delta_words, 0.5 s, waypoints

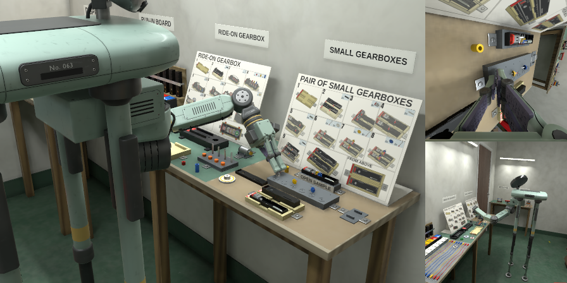R 197 588 1247, 42 71 -57, 43 -71 -56, 1. Base. Camera 628, 0 37 93, 100 1 0

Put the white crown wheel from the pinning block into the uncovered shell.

R left 5 up 30 near 15 tipaway 8 cw 8 tipright 2 close 1 B500500500
